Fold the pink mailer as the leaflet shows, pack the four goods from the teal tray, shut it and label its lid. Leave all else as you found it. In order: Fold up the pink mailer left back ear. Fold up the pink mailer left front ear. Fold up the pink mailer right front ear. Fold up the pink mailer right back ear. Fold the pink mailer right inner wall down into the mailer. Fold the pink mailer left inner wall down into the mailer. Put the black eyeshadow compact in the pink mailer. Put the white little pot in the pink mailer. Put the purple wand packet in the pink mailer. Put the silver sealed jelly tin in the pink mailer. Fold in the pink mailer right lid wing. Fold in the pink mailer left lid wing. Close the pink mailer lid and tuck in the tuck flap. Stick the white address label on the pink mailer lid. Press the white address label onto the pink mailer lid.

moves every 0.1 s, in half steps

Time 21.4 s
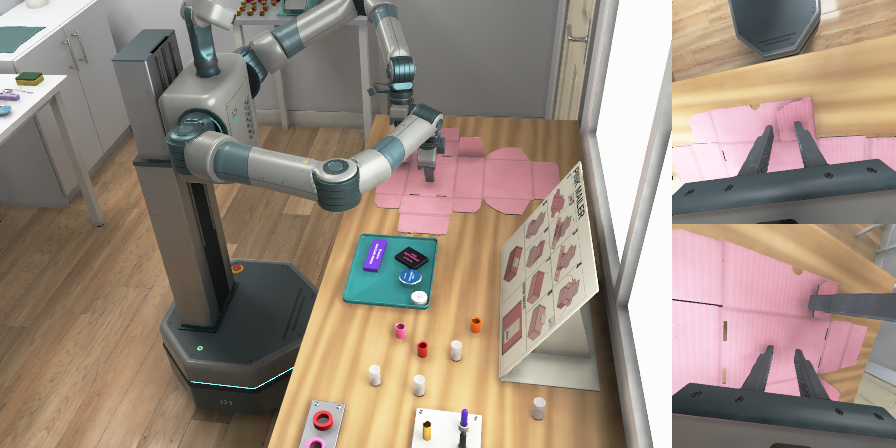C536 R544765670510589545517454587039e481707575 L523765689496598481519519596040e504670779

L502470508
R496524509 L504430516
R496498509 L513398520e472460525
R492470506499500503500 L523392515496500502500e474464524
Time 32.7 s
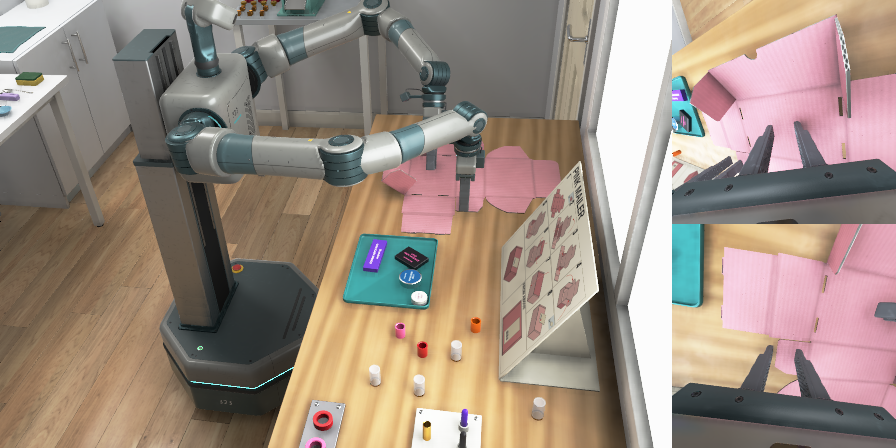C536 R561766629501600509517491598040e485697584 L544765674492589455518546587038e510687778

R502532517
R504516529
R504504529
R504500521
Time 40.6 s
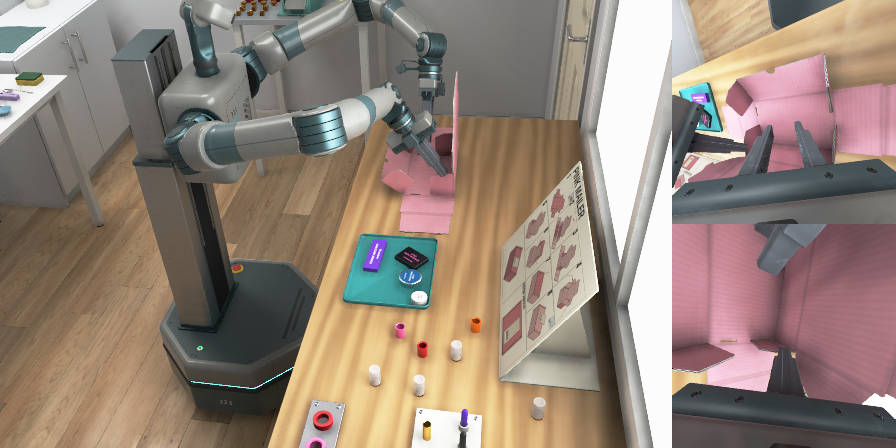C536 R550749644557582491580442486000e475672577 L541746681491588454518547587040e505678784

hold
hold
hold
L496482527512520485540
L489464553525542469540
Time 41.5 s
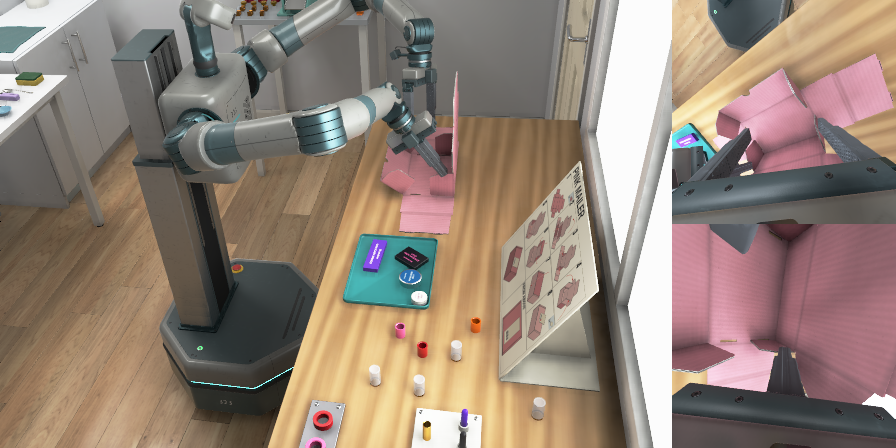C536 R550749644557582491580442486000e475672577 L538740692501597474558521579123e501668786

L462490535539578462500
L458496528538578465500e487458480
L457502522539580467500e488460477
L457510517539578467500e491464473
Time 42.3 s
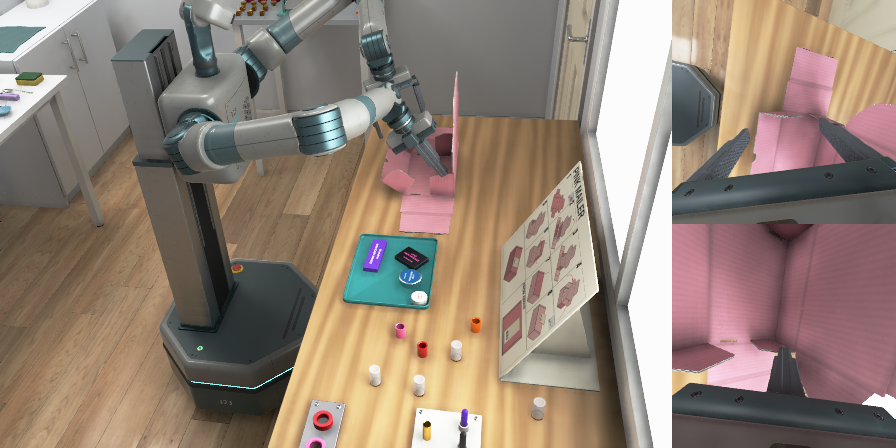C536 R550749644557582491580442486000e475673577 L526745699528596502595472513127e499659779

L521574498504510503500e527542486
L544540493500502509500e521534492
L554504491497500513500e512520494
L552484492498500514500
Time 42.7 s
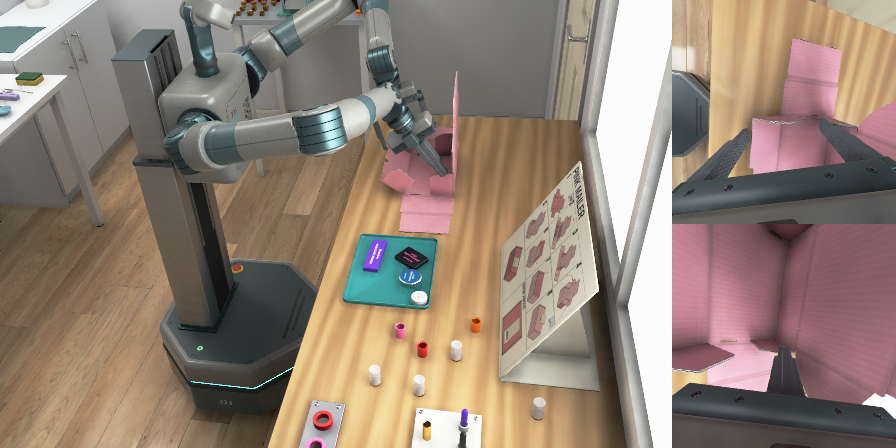C536 R550749644557582491580442486000e475672577 L530754699525597503597475508128e502665777

L551476490
L554476491
L557478489
L558480491
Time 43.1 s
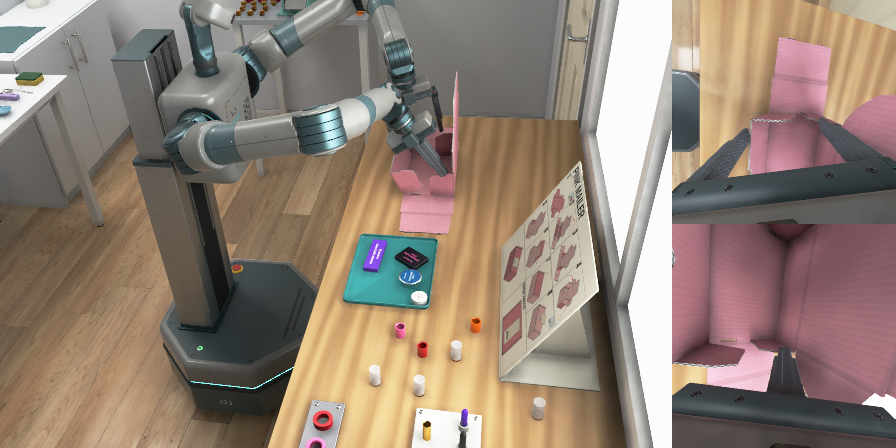C536 R550749644557582491580442486000e475672577 L538750697520598502598480508128e503666776

L547494492
L533508494
L519524497
L508534498
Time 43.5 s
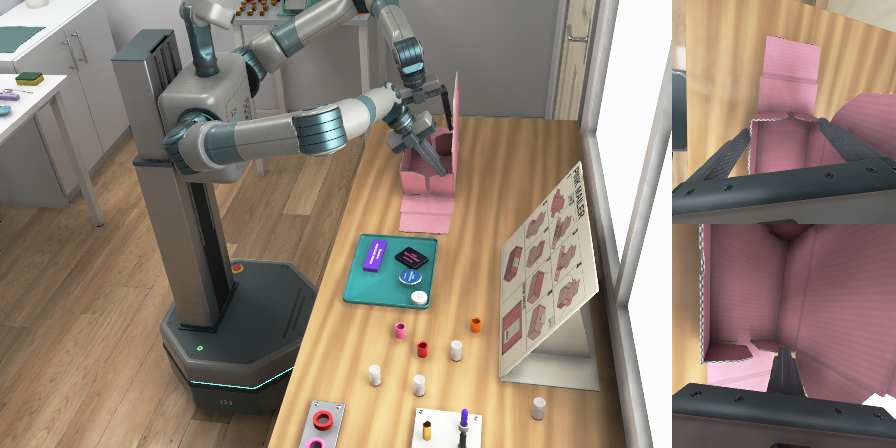C536 R550749644557582491580442486000e475672577 L544750696520598502598480508128e505667774

L499544503e506516499
R504532498 L494546505e504514504
R513494495 L495538507
R522454491e492474506
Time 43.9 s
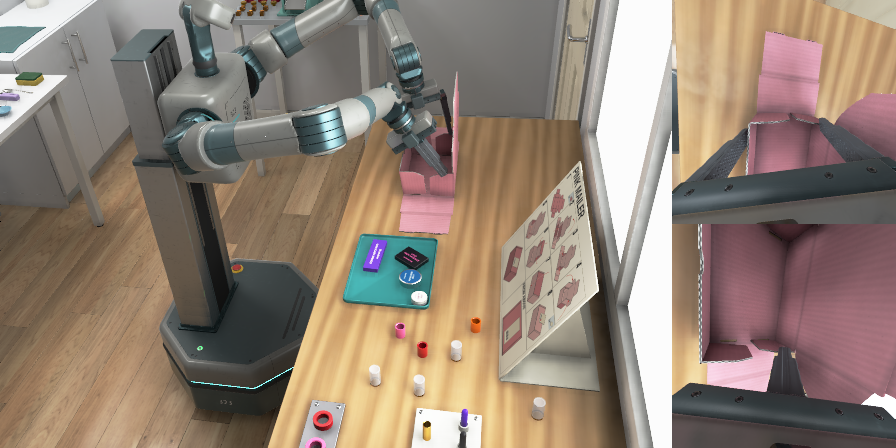C536 R550749644557582491581443486000e475672577 L544753696523597501597477508128e505668774

R528430472 L493532508
R525418452
R505422426
R488432405499498498500
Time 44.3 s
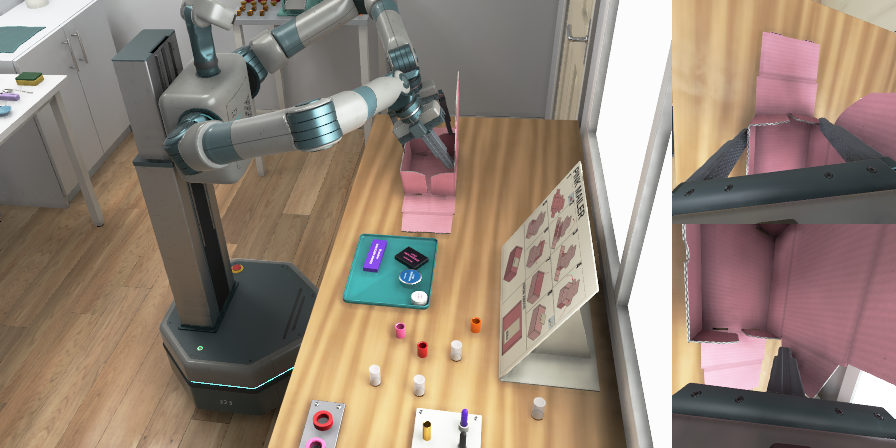C536 R554739638555583491582445486000e471667574 L544754696526597501596474508128e504668775

R455454397496490502500
R424478404494476505500e413496399
R422498425489452514500
R437510442484428522500
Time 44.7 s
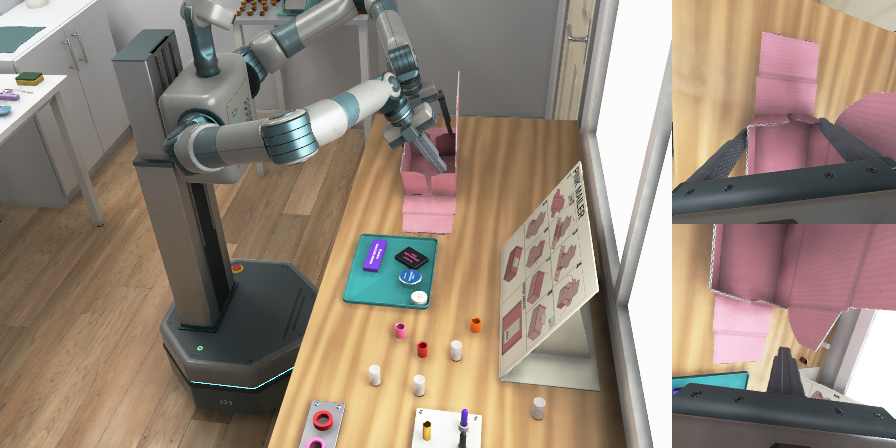C536 R545733622554584495584446497000e458666559 L544754696526596501596474508128e504668775

R458516456482412527500
R468520463480404531500
R474520466480400531500
R474518466480394531500e512568480
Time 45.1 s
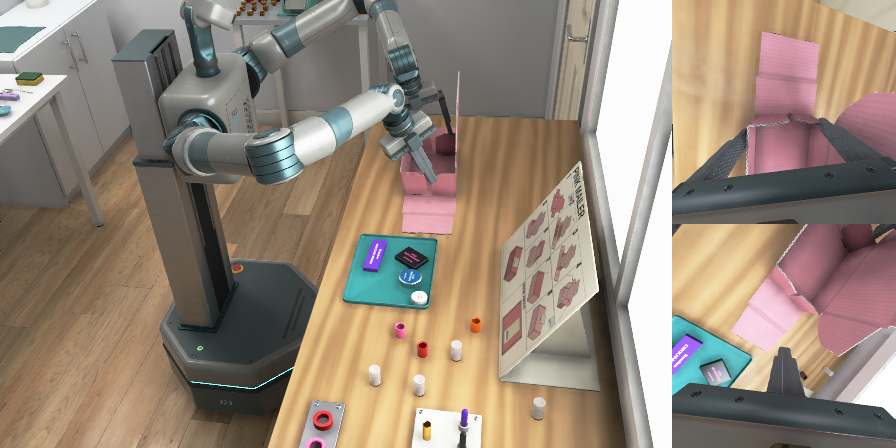C536 R539736615539592509581461543000e452671550 L544754696527596501596473507128e504668775

R474518462478390531500e529584490
R471520456476386532500e538572505
R469520453477380534500
R472516458480394531500
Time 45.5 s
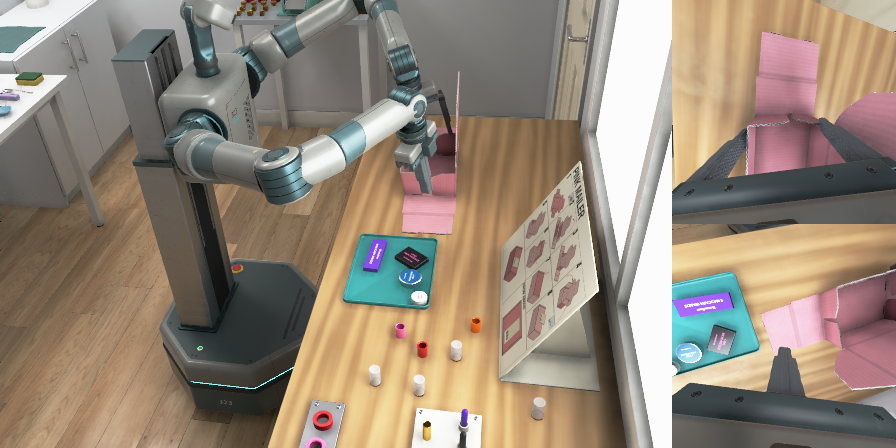C536 R534739608515598514546481587000e456682550 L544754696527596502596473507128e504667775

R480510474486426521500
R489504488492462511500
hold
R500500500
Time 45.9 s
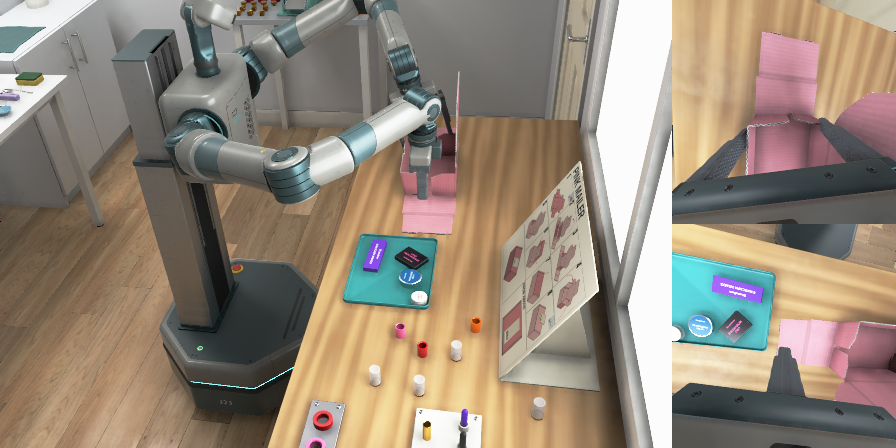C536 R532740605502599511518489598000e459683552 L544754696527596501596473507128e504667775

hold
hold
R498524474498500501540 L496526513500498513492
R495548451496500500540 L498526519
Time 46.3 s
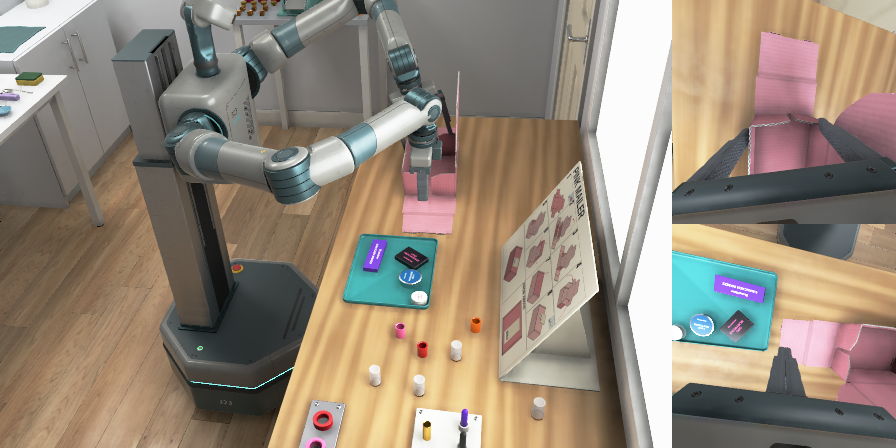C536 R532742603502599510518490598014e459684552 L544754696527596501596473508124e504667775

R492570432494498501540 L499526525
R492578435494498501524 L497528524
R495584455 L496528522
R497586481498500501500
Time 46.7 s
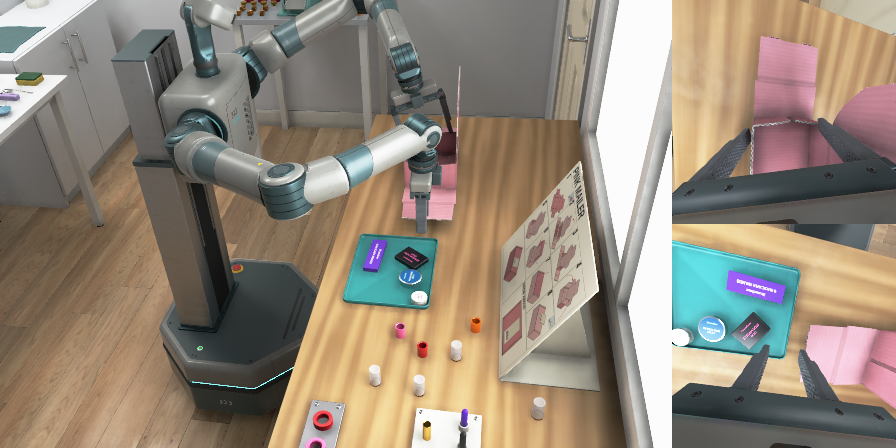C536 R531754594501600508517492598054e456690548 L545754699526597501596474508124e504668777

R502568508510500497500 L493528513502498513506
R505546531522500495500e494536488
R509516554537500493500e487534484 L491528500
R512494572547500492500e485536483 L489528492
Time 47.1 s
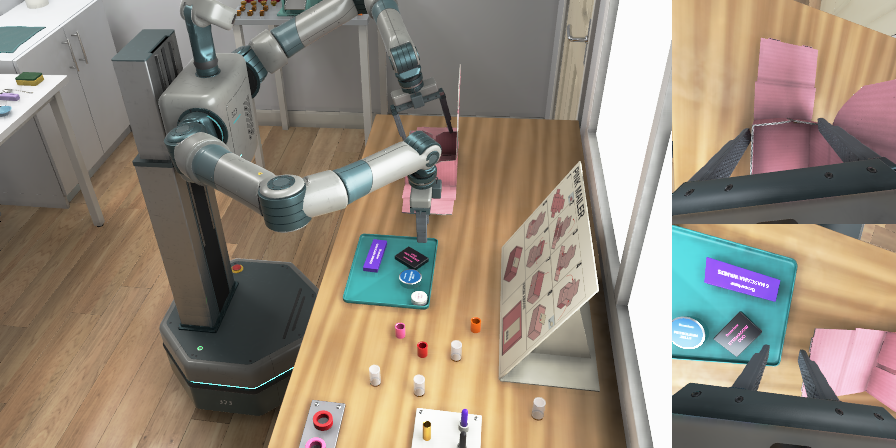C536 R531761598503598519517480597052e455696545 L545754699526597502596474508123e504668777

R516468593558500491500e488538486 L488528486
R521448617564500490500 L486528482
R524440631568500488500
R525444638568500488500 L489528496498498514500
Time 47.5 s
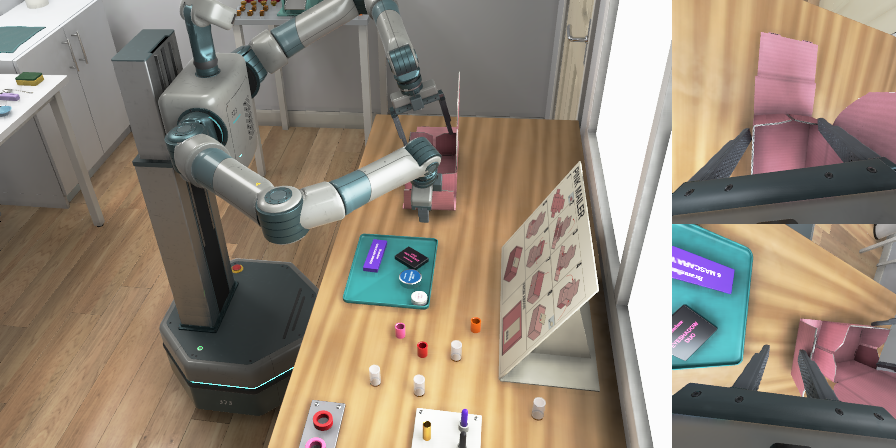C536 R534754615508586551514448584053e453702543 L545754697527596502596473508123e505667774

R522468632560500490500
R521492622547502492500e522558516
R519502613518502495500e539520532 L489528501
R519498607487500502500e566470559 L489528505
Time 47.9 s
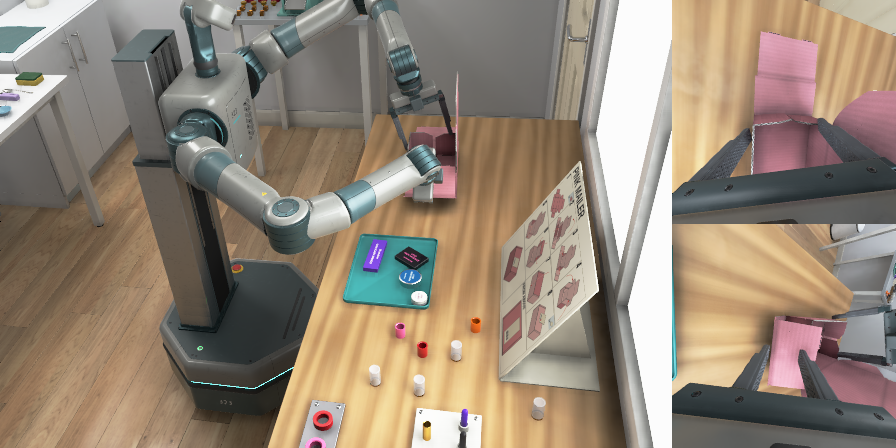C536 R538752634512572568512431571053e455710545 L545754696527596503596473508123e505668774

R516490602461500506500e589422587
R516486593443500511500
R514492576436500510500
R510500560434500511500
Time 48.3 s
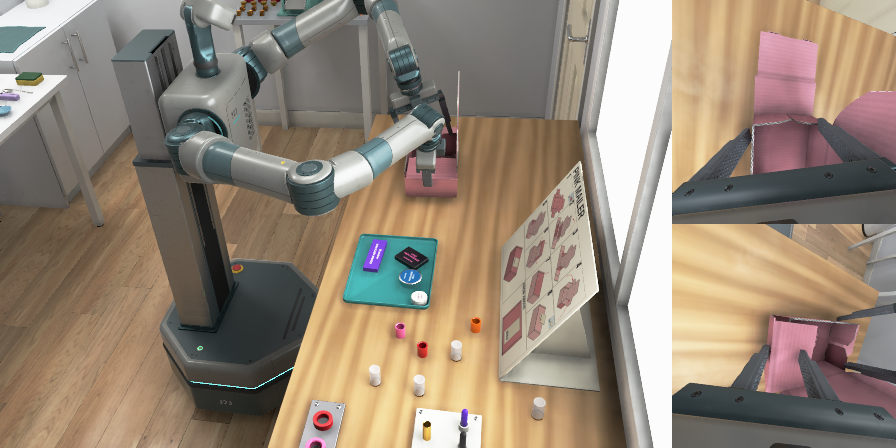C536 R540750647507589545515454588055e469697559 L545754696527596502596473508123e505668774

R508518543437500509500
R505536531440500510500
R504552521444500508500
R502560508450500507500 L488528504
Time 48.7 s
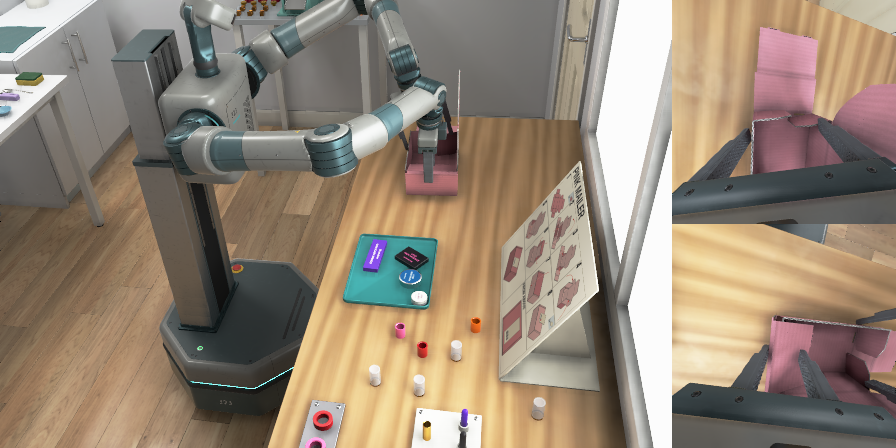C536 R541753651503599515516485597054e480686578 L545754696527596502596473508123e505668774

R496566484462502506500 L489528505
R493564459474502506500
R493558454483502506500
R494546461
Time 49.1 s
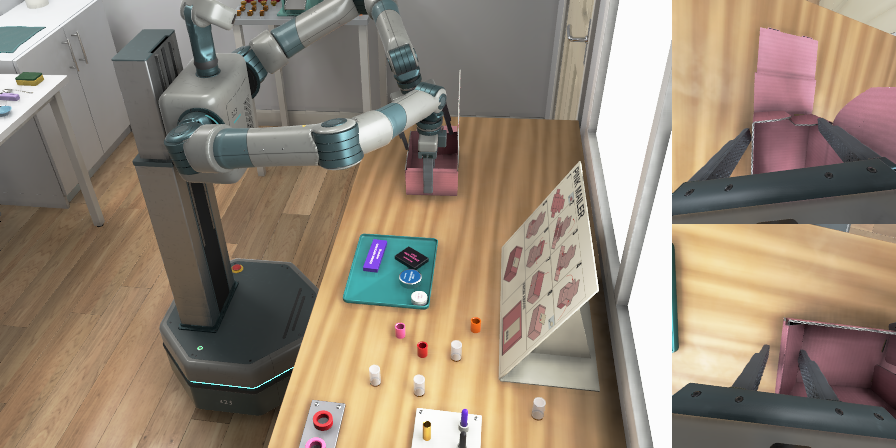C536 R540762648500600502517498598054e483686584 L545754697527596501596473508123e505668775

L489528505
hold
hold
hold
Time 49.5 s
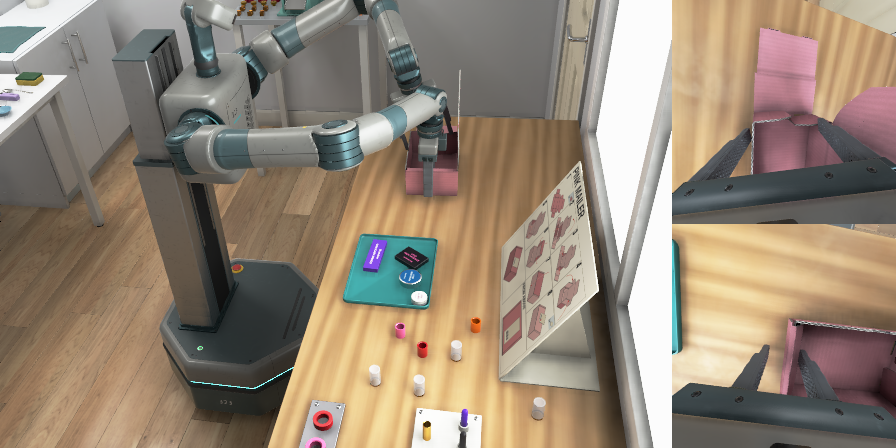C536 R540763646500600500517500598054e483687584 L545754697527596502596473508123e504668775

R499498498500500500460
R499498498500500500460
R499498498500500500462
R499498494
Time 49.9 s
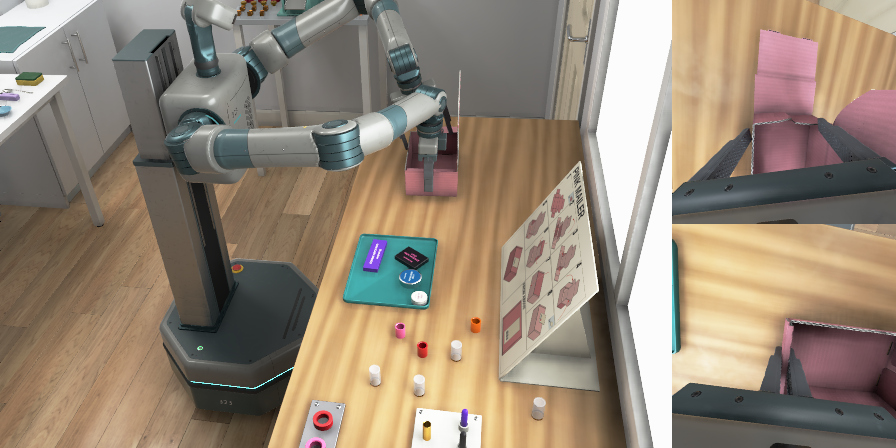C536 R540763647500600500517500599009e483687584 L545754697527596501596473508123e504668775

hold
hold
hold
R499494494
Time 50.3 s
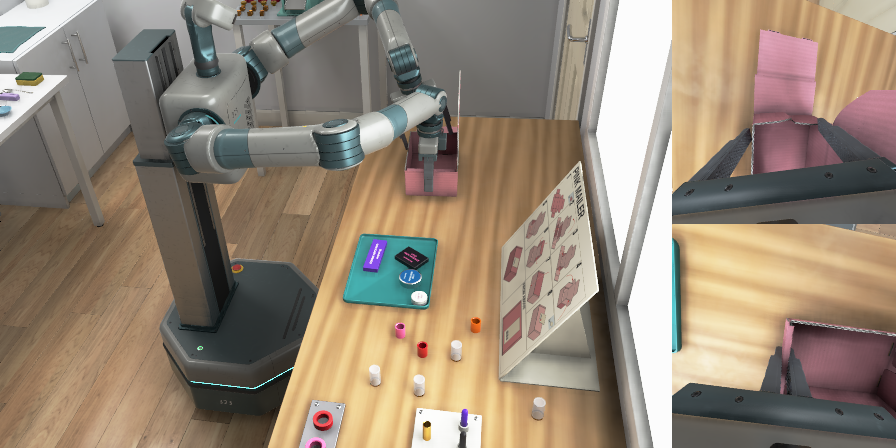C536 R540763647500600500516500599009e483686585 L545754697527596501596473508123e504668775

R499492494
hold
L491526505
R499496494502502499500 L494510501501498506500
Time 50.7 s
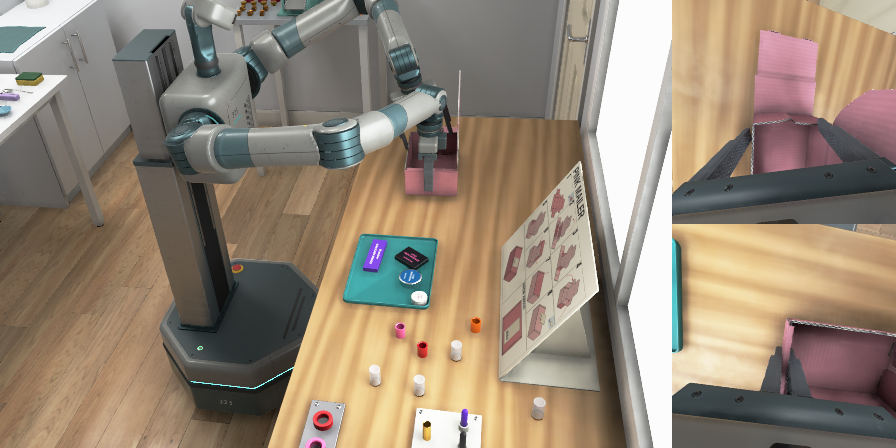C536 R540763647500600499516501599009e483686585 L545754697527596501596473508122e504668775

R501500493 L499494498501500502500
R501508493 L499492498502500499500
R500518496e501508497
R497524499 L497492499
